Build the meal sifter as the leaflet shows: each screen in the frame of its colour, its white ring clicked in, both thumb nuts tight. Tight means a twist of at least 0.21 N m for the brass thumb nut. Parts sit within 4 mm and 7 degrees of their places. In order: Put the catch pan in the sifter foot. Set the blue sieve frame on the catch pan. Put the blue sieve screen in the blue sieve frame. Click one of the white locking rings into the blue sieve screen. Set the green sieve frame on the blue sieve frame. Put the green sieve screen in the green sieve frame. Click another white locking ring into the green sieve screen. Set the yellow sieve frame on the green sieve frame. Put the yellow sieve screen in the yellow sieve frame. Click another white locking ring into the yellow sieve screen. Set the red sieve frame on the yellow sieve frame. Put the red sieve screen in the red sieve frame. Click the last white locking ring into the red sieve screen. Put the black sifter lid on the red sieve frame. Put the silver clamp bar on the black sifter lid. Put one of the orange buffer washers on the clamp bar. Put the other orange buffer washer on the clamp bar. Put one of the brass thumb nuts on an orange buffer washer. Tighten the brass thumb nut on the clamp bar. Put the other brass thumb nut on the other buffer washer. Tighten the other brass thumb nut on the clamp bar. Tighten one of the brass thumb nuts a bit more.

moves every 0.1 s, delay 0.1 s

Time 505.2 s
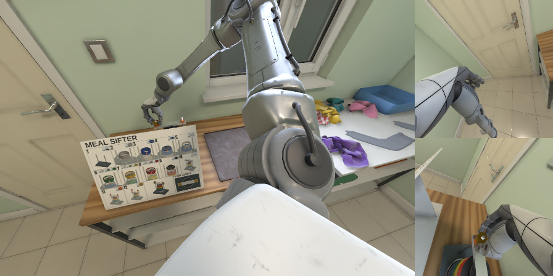C545 R432605381500600499404500528021t515530634i526568635m507567635r489546560e527505365 L342563206500600500579500438104t509510633i525388635m506387635r489387631e384561119 E449545

Rt500509498i499496499m499496499
Rt500505499i499497499m500498499
Rt500501500i500499500m500499500
Rt500499500i500500499m501500500
Ri500501500m500501500
Rt500499500
Ri500501500m500501499
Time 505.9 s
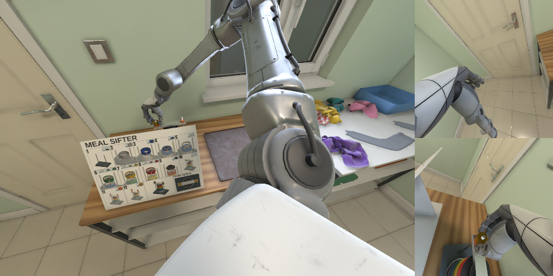C545 R432605381500600500404500528025t515528634i526570635m507569636r489546560e526504364 L342562206500600500579500438104t509510633i525388635m506387635r489387631e384561119 E449545

Rt499496500i500504500m500504500
Rt499493500i500510500m500510500r500498504
Rt499494500i500509500r500499506
Rt500497500i500505500r500499506
Rr500499506
